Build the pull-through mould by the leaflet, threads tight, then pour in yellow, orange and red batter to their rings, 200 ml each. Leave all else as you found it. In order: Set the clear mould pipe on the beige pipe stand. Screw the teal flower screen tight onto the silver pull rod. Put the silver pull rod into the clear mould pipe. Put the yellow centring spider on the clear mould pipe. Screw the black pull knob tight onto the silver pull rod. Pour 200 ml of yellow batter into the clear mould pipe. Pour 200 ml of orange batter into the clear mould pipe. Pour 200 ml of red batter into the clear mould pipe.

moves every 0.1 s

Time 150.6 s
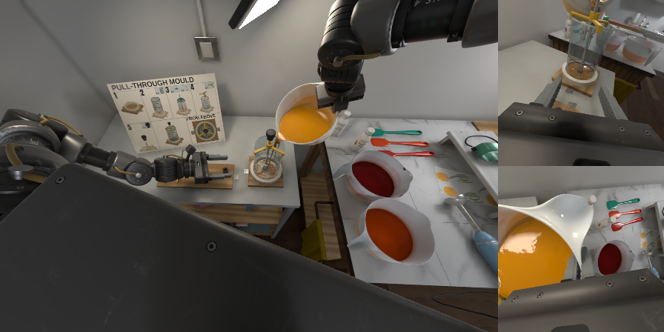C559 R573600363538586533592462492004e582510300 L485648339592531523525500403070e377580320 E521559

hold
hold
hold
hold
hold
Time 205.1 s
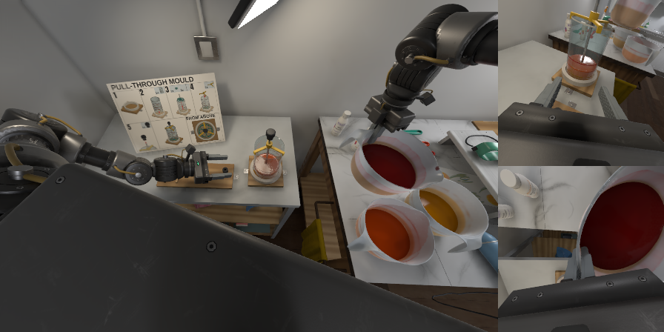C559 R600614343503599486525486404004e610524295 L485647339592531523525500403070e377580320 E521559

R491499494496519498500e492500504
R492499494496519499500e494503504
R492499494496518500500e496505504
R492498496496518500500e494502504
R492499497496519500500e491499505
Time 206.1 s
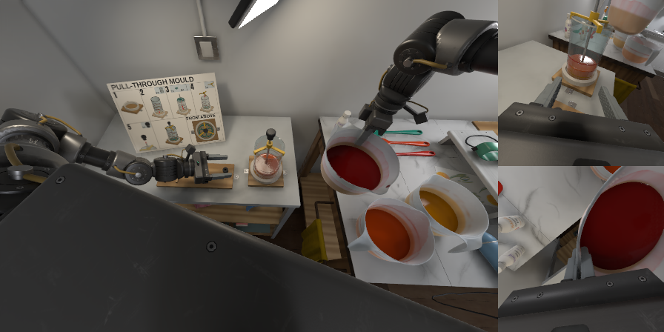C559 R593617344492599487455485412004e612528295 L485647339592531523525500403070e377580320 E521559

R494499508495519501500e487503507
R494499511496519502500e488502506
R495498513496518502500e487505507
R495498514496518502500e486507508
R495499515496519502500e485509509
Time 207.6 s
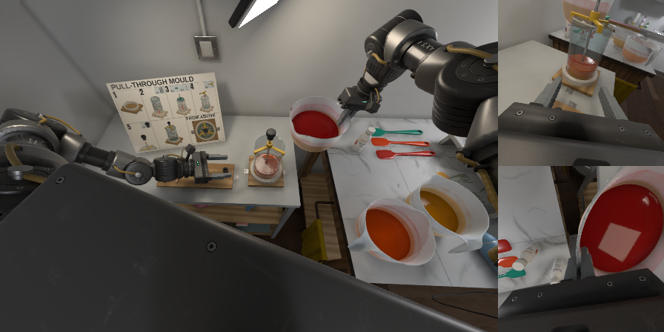C559 R586621369487599500401487497004e587541306 L485647339592531523525500403070e377580319 E521559

R490489500504508497500e529487491 Le500500499
R489485495505503496500e528486491
R488482494504500496500e522484491
R489485492504499496500e518484491
R489485495504499499500e513485493
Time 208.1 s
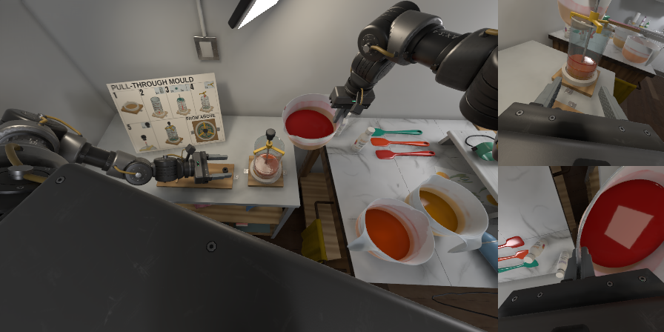C559 R581617368503599510400503504004e595534304 L485647339592531523525500403070e377580319 E521559

R492490496503500502500e510489495
hold
R500496498501500504500
hold
R499495499
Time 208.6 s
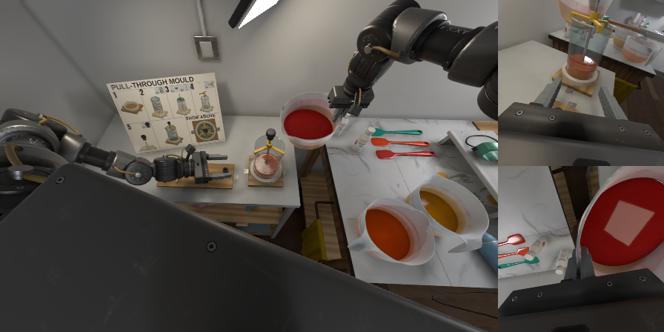C559 R580615367504599512400504504004e597532302 L485647339592531523525500403070e377580319 E521559

R498495499501500504500
hold
R498493498502500502500
R496491497503500500500
R495488497504500499500
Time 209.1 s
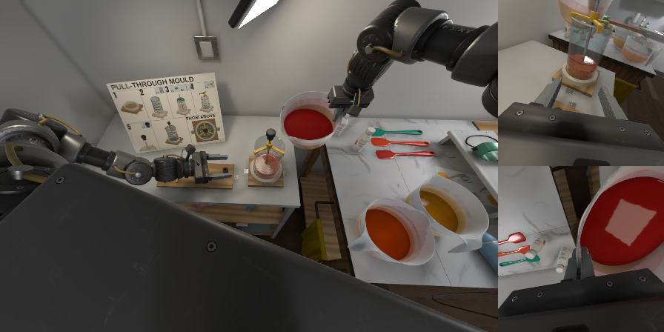C559 R580614367507599515400506504004e598531302 L485647339592531523525500403070e377580319 E521559

R494486497504500498500
R495486496504500498500e496487500
R494487496504500498500e495485500
R495488496504500499500e497487500
R495488498504499499500
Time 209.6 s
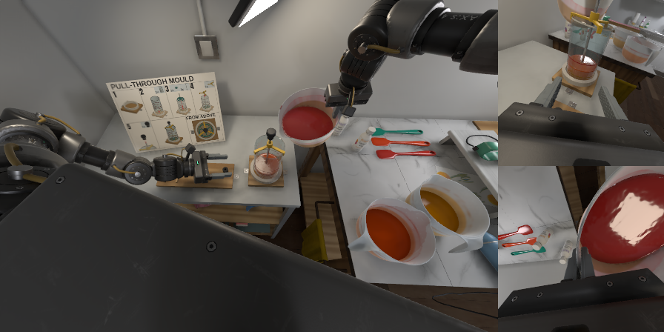C559 R578609366517596521401516505004e596524301 L485646339592531523525500403070e377580319 E521559

R495489496504499499500
R495489496504500499500
R494489497503500499500
R495490497503500499500
R495491497503500500500
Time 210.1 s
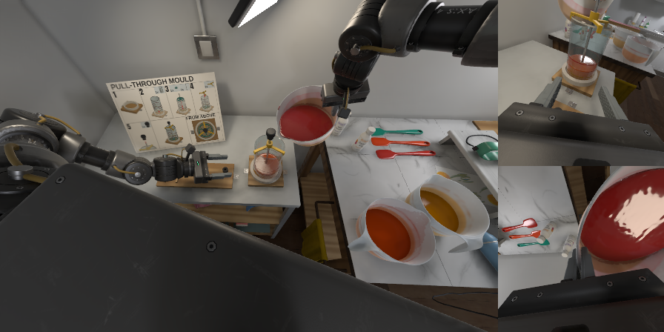C559 R576605366524593527403524506004e593521301 L485646339592531523525500403070e377580319 E521559

R496492497503500500500
R496493497502500501500
R496493497502500501500
R496493497502500501500
hold
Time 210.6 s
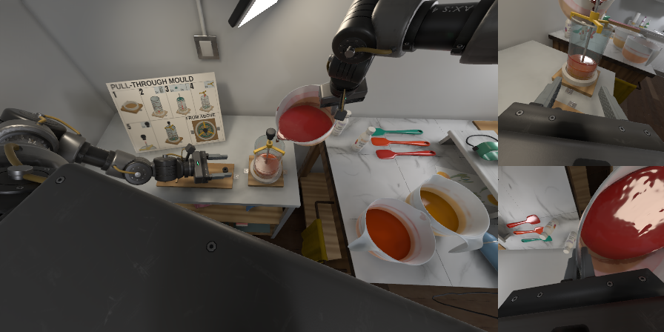C559 R574604365529591530404528507004e591519301 L485646339592531523525500403070e376580319 E521559

R498494498501500502500
hold
R498496499
hold
hold
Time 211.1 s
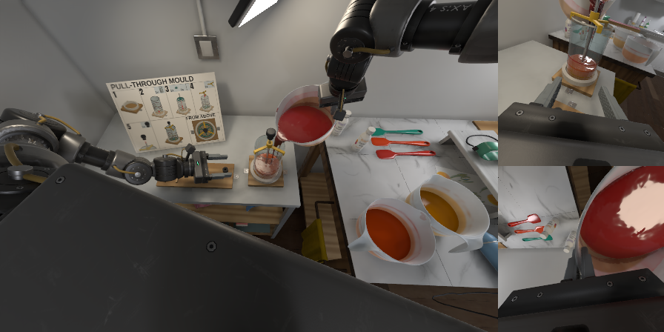C559 R574603365530591530405529507004e591519302 L485646339592531523525500403070e376580319 E521559

hold
hold
R498496497
hold
hold
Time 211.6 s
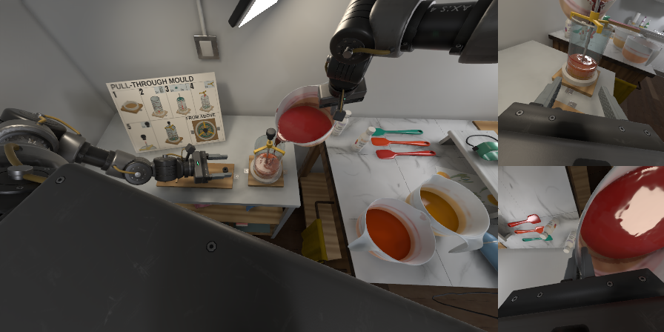C559 R574603365530591530404529507004e591519301 L485646339592531523525500403070e377580319 E521559

hold
hold
hold
hold
hold
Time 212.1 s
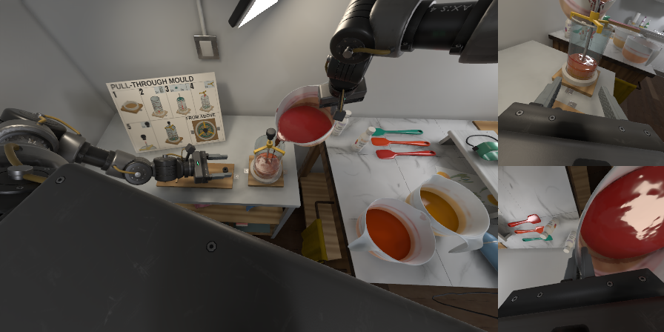C559 R574603365530591530405529507004e591519301 L485646339592531523525500403070e377580319 E521559

hold
R498494498501500502500
R498494498502500502500
hold
hold
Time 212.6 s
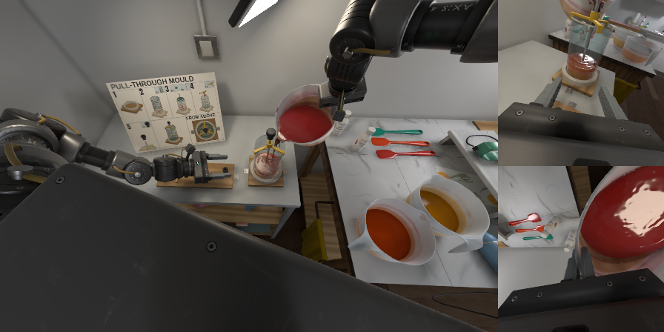C559 R574603365530590531405530507004e591518301 L485646339592531523525500403070e377580319 E521559

hold
R499496498
hold
hold
hold
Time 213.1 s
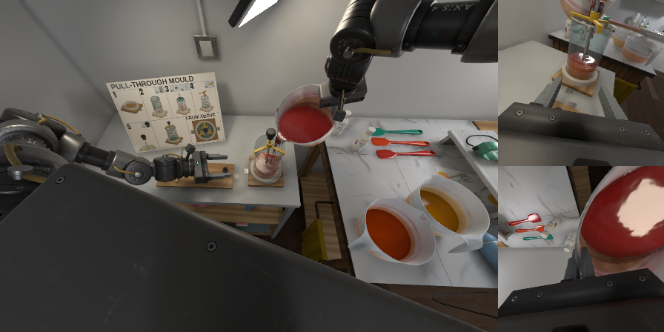C559 R574603364530590531405529507004e591518301 L485646339592531523525500403070e377580319 E521559

hold
R498495498501500502500
hold
hold
hold
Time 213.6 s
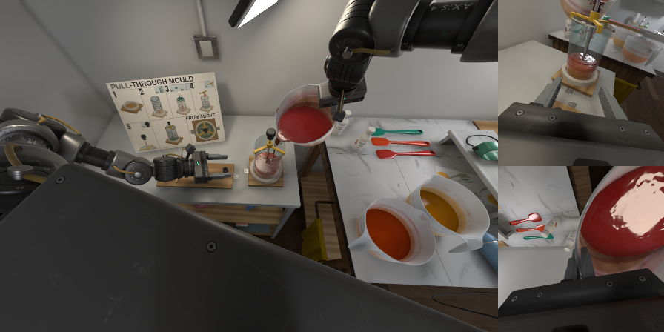C559 R574602364531590532405530507004e591518301 L485646339592531523525500403070e377580319 E521559

hold
hold
hold
hold
hold
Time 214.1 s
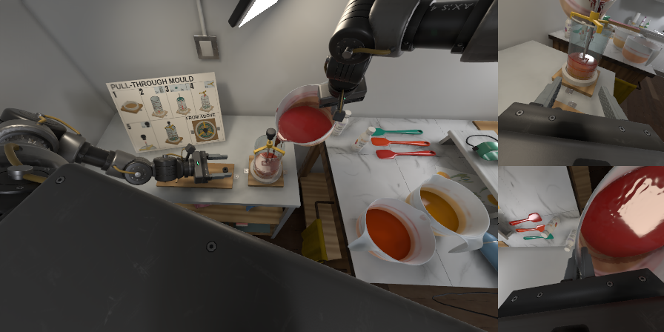C559 R574602364531590532405530507004e591518301 L485646339592531523525500403070e377580319 E521559

hold
R498495499501500502500
hold
hold
hold
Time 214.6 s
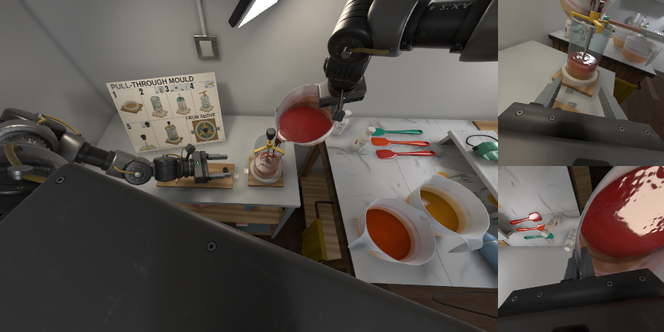C559 R574602364531589532405531507004e590518301 L485646339592531523525500403070e377580319 E521559

hold
hold
hold
hold
R498495498501500502500
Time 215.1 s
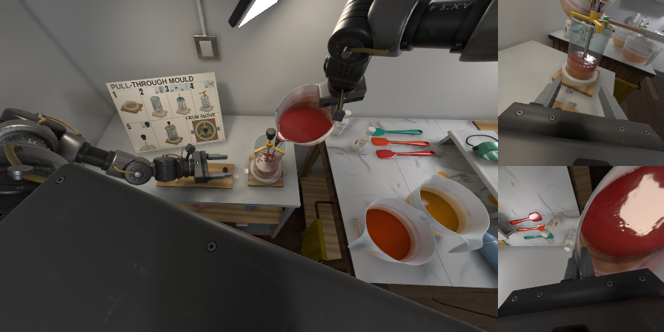C559 R574602364531589532405531507004e590518301 L485646339592531523525500403070e377580319 E521559

hold
hold
hold
hold
hold
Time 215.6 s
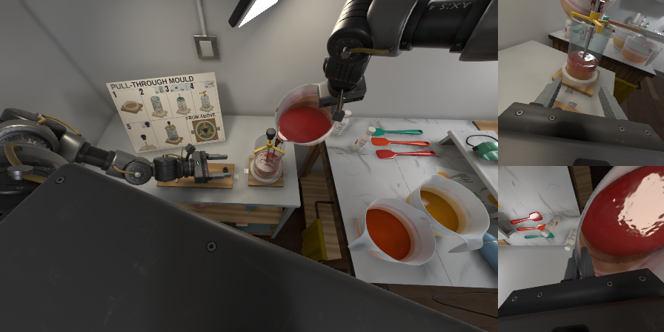C559 R573602364532589532405531507004e590518301 L485646339592531523525500403070e377580319 E521559

hold
hold
R498495498501500502500
Re494493500
R498495498501500502500e494493500
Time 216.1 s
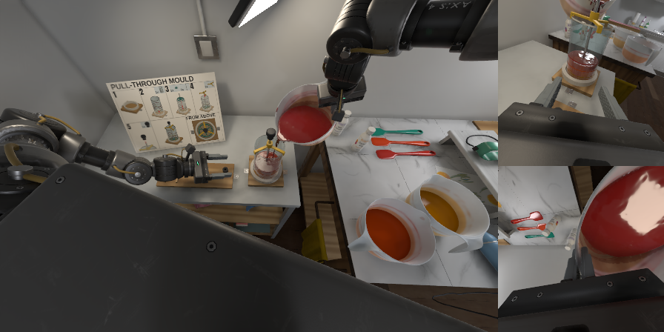C559 R573601364532589532405532507004e590517301 L485646339592531523525500403070e377580319 E521559

Re494494500
hold
hold
hold
hold
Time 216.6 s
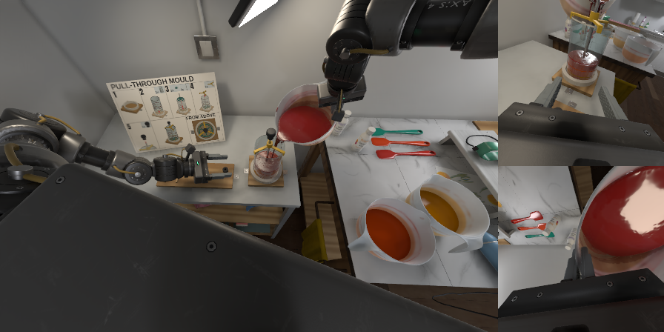C559 R573601364533589533406532508004e589517301 L485646339592531523525500403070e377580319 E521559

hold
hold
hold
R498495499501500502500
hold
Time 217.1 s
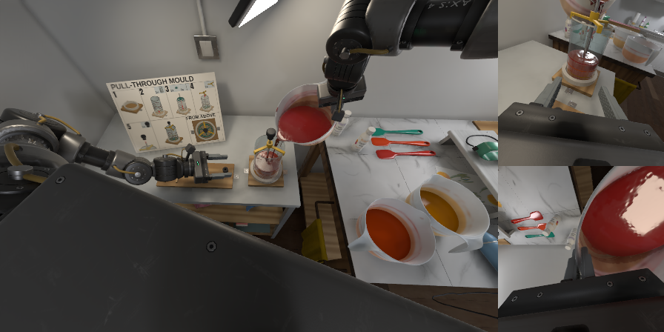C559 R573601364533589533406532508004e589516301 L485646339592531523525500403070e377580319 E521559

hold
hold
R499497498
hold
hold
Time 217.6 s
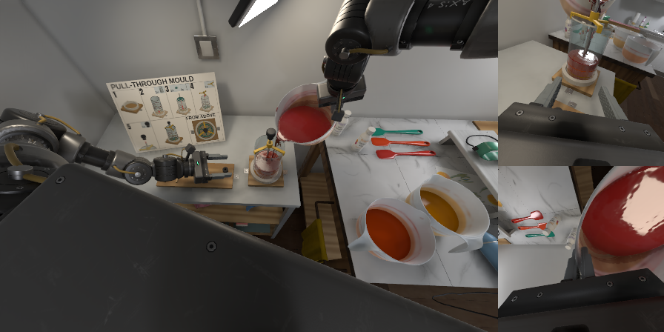C559 R573601364533588533406532508004e589516301 L485646339592531523525500403070e377580319 E521559

hold
hold
hold
hold
hold
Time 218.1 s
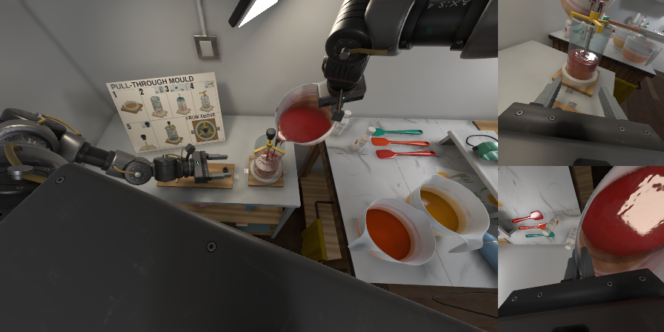C559 R573601364533588533406532508004e589516301 L485646339592531523525500403070e377580319 E521559

hold
hold
hold
hold
hold
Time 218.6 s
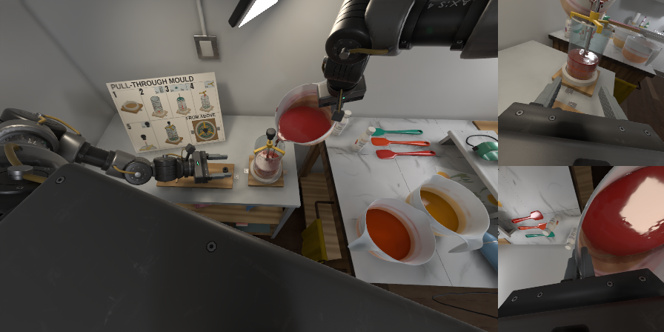C559 R573601364533588533406532508004e589516301 L485646339592531523525500403070e377580319 E521559

hold
hold
hold
hold
R501501500498500506500
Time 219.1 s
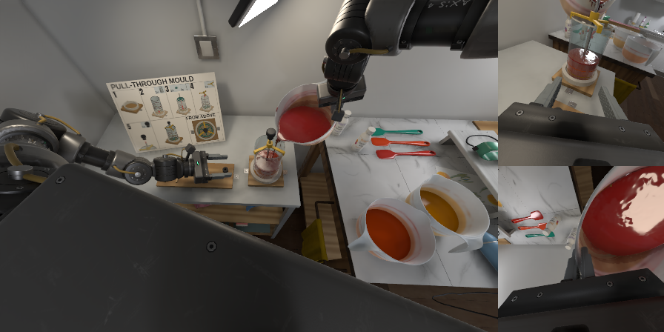C559 R573601364533588533406532508004e589516301 L485646339592531523525500403070e377580319 E521559

R503506502495500510500
R506509501495501512500
R505511501495501512500e512509501
R504511502495500512500
R502509501496500511500
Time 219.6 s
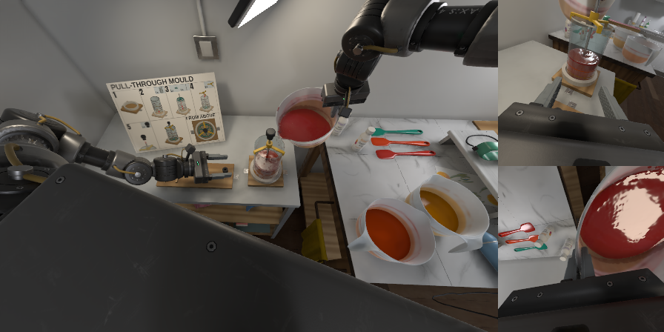C559 R576608365518596522402517505004e594522301 L485647339592531523525500403070e376580319 E521559

R501507500497500510500
R500506499497500509500
R499504500497500508500
R499503499497500507500
R499502500498500507500
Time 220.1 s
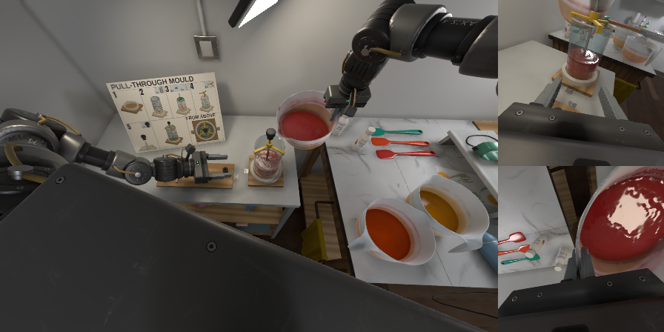C559 R576612366507599516400506504004e597526302 L485647339592531523525500403070e376580319 E521559

R500502500498500506500
R499499499
hold
hold
R499495498
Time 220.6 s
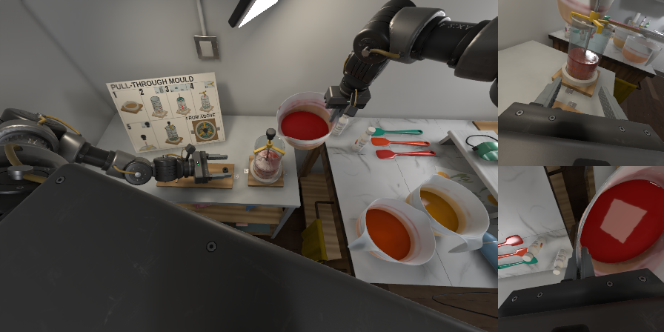C559 R576614366504599514400503504004e597528302 L485647339592531523525500403070e377580319 E521559

hold
hold
R499496499
hold
hold
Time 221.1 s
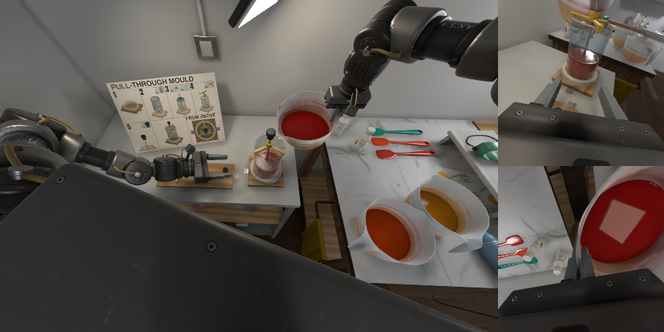C559 R577614366504599514400503504004e597528302 L485647339592531523525500403070e377580319 E521559

hold
hold
hold
hold
hold
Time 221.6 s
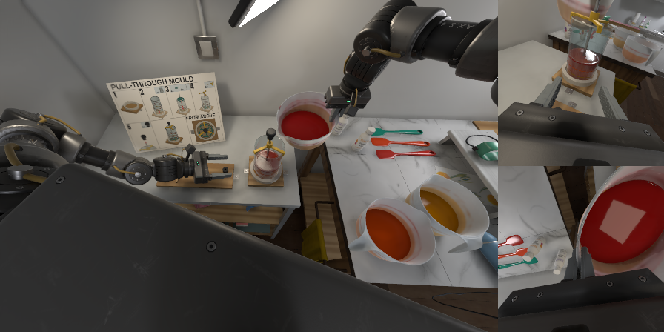C559 R577614366504599514400503504004e597528302 L485647339592531523525500403070e377580319 E521559

hold
hold
hold
hold
hold
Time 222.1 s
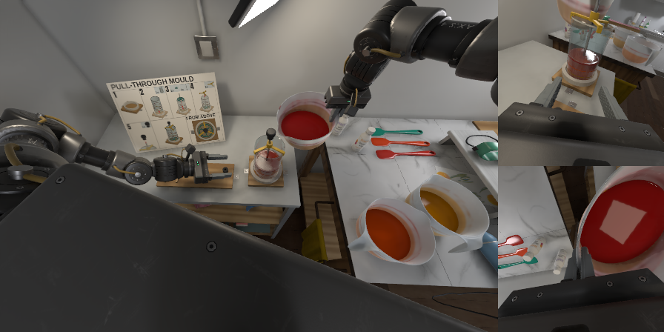C559 R577614366504599514400503504004e597528302 L485647339592531523525500403070e377580319 E521559

hold
hold
hold
hold
hold
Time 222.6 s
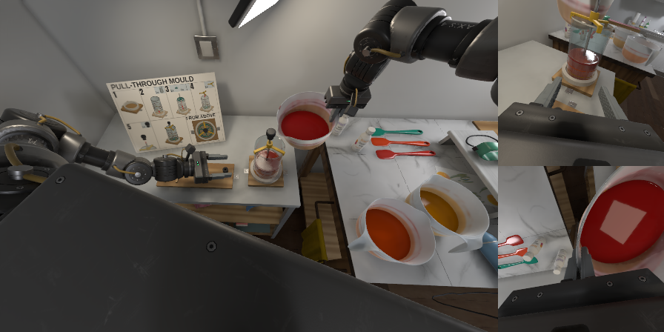C559 R577614366504599514400503504004e597528302 L485647339592531523525500403070e377580319 E521559

hold
hold
hold
R506499500498501508500
R513500503496501512500
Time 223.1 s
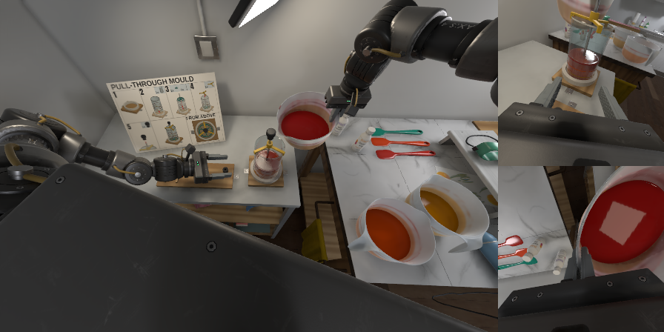C559 R577614366501599512400501504004e598528302 L485647339592531523525500403070e377580319 E521559

R519503505494500514500
R518502504494498513500
R515501498495493511500
R512498493497488508500
R508498486498484506500
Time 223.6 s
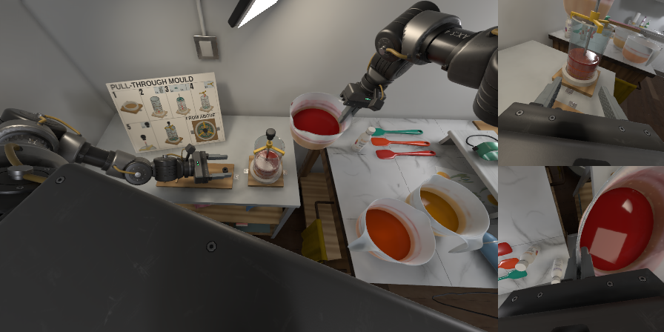C559 R586616366483598500402483495004e596534303 L485647339592531523525500403070e377580319 E521559

R505495483500482504500
R503495481500481504500
R504494480500481504500
R503493480500481503500
R502494480500481503500
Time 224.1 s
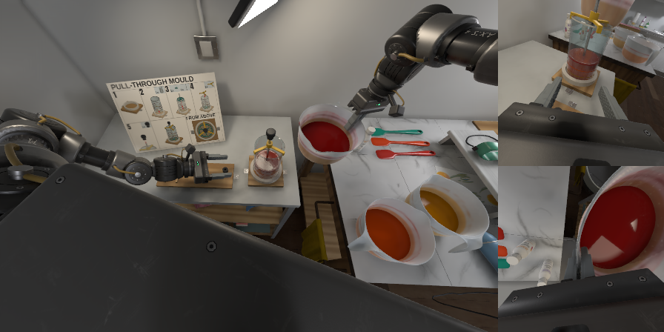C559 R589616357483598494410482461004e603529300 L485647339592531523525500403070e376580319 E521559

R501494480499480503500e504486496
R502494480499480503500e505489496
R503495480499481503500e508493495
R503496479499481503500e507494496
R503494480499480503500e504492497
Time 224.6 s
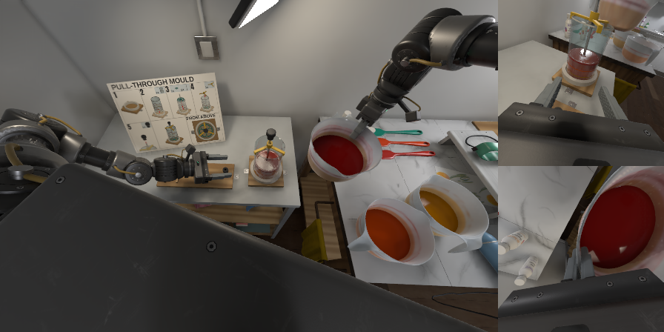C559 R590615348487598488431482430004e608524296 L485647339592531523525500403070e377580319 E521559

R504493483499481502500e503495498
R503495485498481502500e501497499
R503495487498480502500e498497501
R506495490498481502500
R506495492498481502500
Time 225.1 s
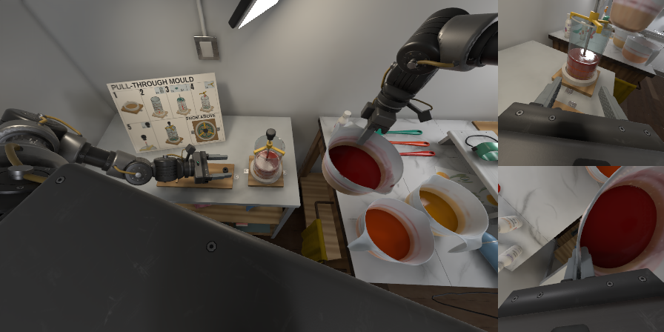C559 R593614342492599486461483409004e611521294 L485647339592531523525500403070e377580319 E521559

R507495494498481502500e492498505
R505496495497480501500e490500506
R506495497498481501500
R507495499498481500500e489498506
R508494499497481499500e487501508
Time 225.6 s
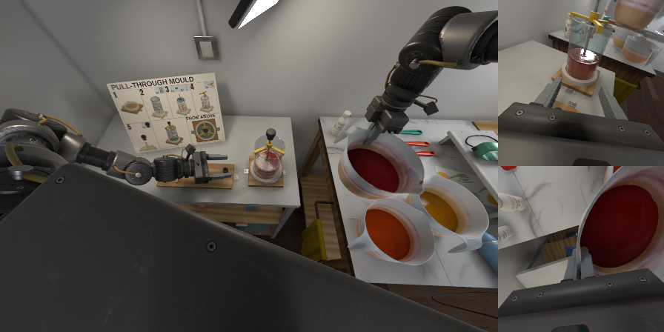C559 R597613341497599484497484401004e610519294 L485647339592531523525500403070e377580319 E521559

R506494499497480500500
R507496502497481500500
R508496502497481500500
R507496501497480499500e489501506
R508495502498480499500
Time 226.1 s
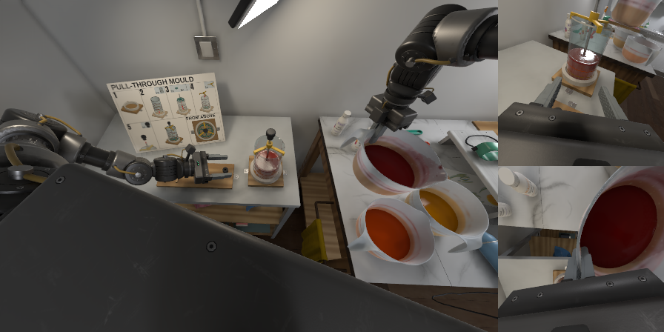C559 R601613342504599484534484407004e607519295 L485647339592531523525500403070e377580319 E521559

R508497503498481499500
R508498503498481499500e492503505
R508501503497481498500e492506505
R507504502497481499500e493508506
R507513501498483498500e496514507
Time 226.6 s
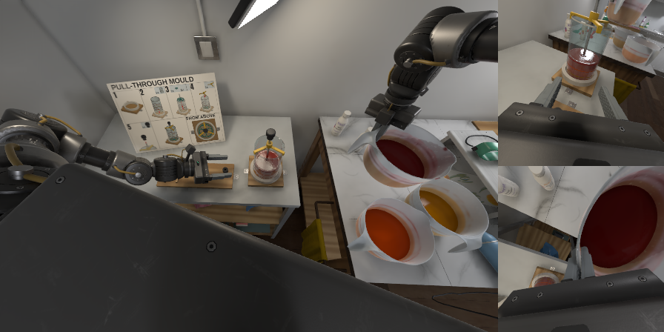C559 R606615345509599488566485426004e606521296 L485647339592531523525500403070e377580319 E521559

R506522501498487498500e496520508
R504532500498492498500e496529510
R502539500498496498500e494535511
R500544499e493539510
R499544499e492539509
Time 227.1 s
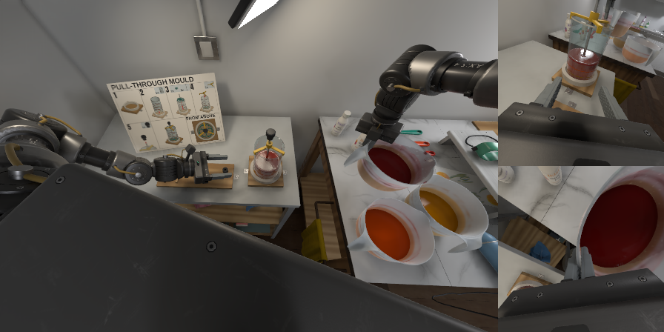C559 R608634346510599489576486436004e608537299 L485647339592531523525500403070e376580319 E521559

R498542497498500497500
R499537497
R500528497e487529506
R500519498e488522504
R500511498e488513505
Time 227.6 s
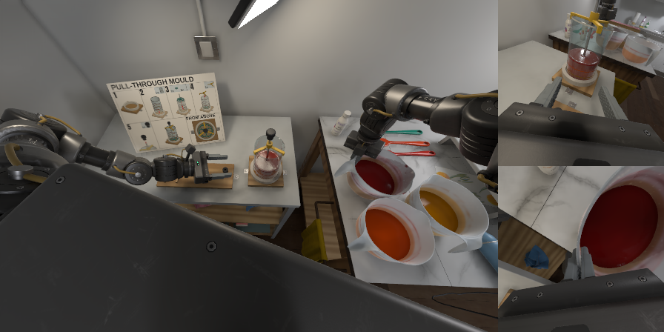C559 R607653346510599489576486436004e606553300 L485647339592531524525500403070e376580319 E521559

R500507497e490508504
R500502498e490503504
Re493502503
hold
hold
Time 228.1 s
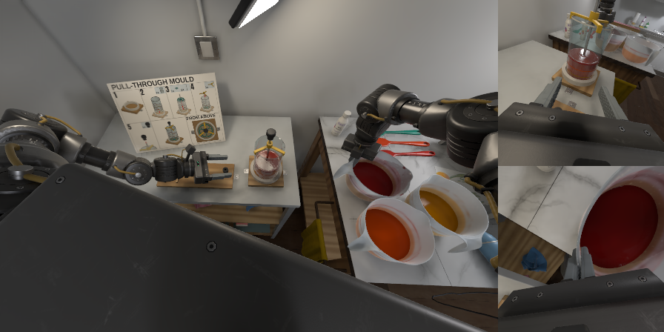C559 R608656346512599488575483437003e604556301 L485647339592531523525500403070e377580320 E521559

hold
hold
R499497499499500502500
hold
hold
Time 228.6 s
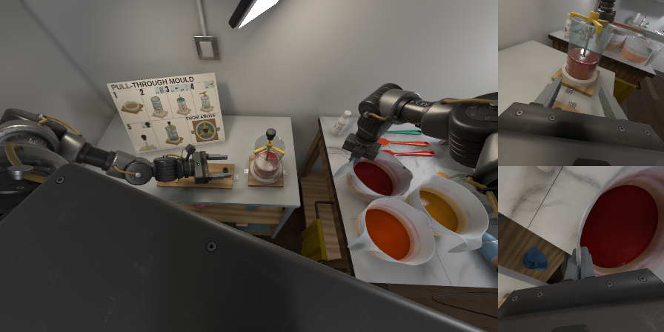C559 R608656346511599488576484437003e605555301 L485647339592531523525500403070e377580320 E521559

hold
R499501500500500499532
hold
hold
R501499499
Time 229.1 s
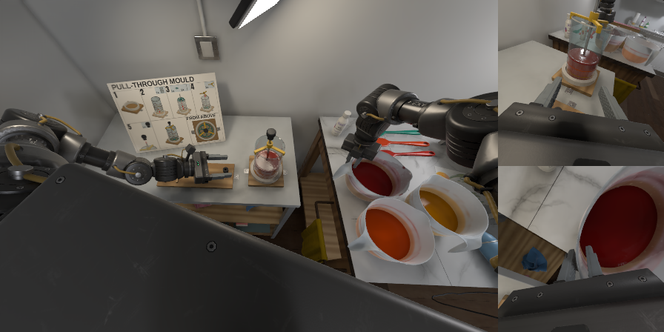C559 R608656346512599488576483437026e604556302 L485647339592531523525500403070e377580320 E521559

R501500499
R500500499500500500500
hold
R500500500
hold
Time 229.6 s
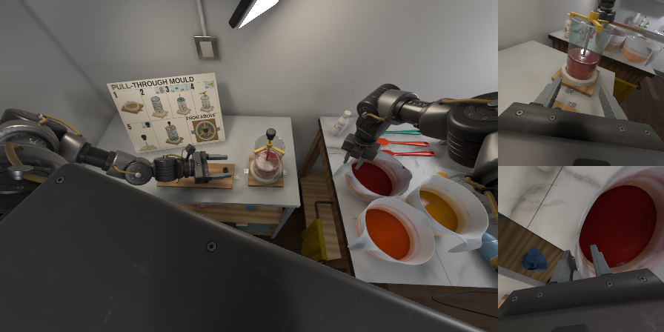C559 R608656346512599488576483437035e604556301 L485647339592531523525500403070e377580320 E521559

hold
hold
hold
hold
R501499500500500498500
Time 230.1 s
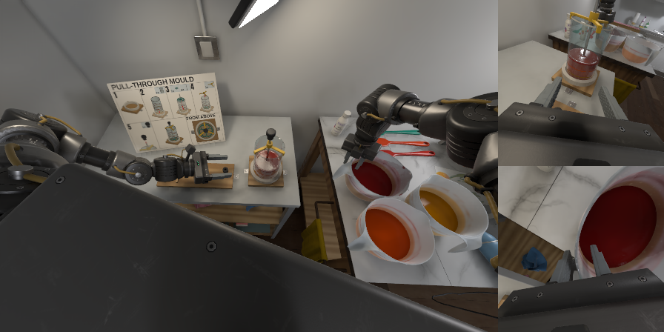C559 R608656346512599488576483437035e604556301 L485647339592531523525500403070e377580320 E521559

R502500501
R501500501
hold
hold
R498490500
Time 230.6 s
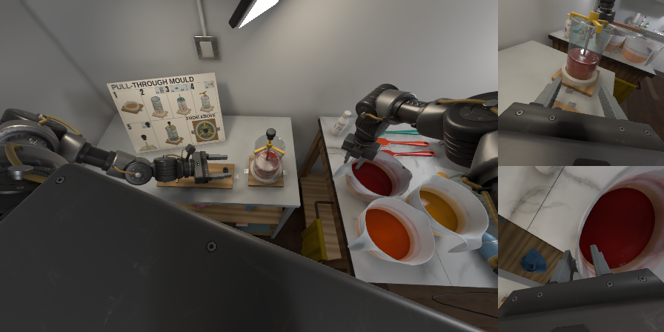C559 R608656346514598488575482437035e603556302 L485647339592531523525500403070e377580320 E521559

R496479501
R495467502
R493460503500500500503
R493457503
R493456502499500500514
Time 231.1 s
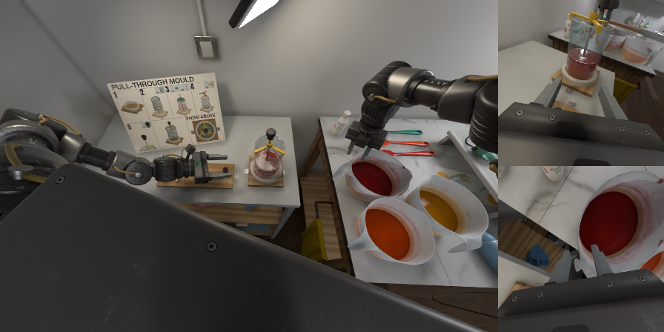C559 R605639348514598489575482437038e605544301 L485647339592531523525500403070e377580320 E521559

R493455496
R492454490500500500520e508461491
R493455482e511455486
R494459476500500500516e511457484
R494468478e509468486
